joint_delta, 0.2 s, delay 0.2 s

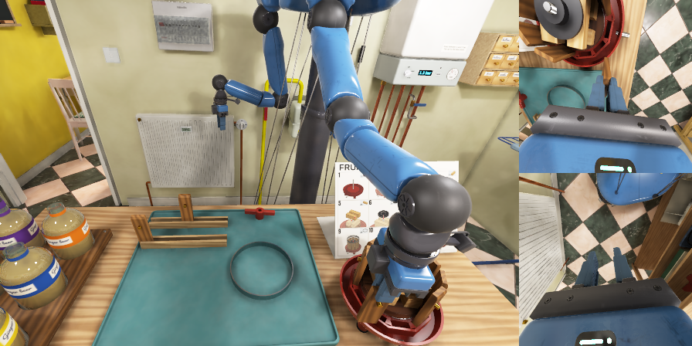R joints 14 -22 133 0 -111 -14, 285 -267 135, 0 0 -100, 0 100 0, 30. L joints 68 52 44 -4 -101 -98, 291 787 207, -10 -5 -99, 49 87 -10, 11. Torso joints 765. Base. Camera 625 925 617, -37 -76 -53, -91 41 5

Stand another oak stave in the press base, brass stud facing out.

R500501499500500500500 L562518449485537427489 B500500500
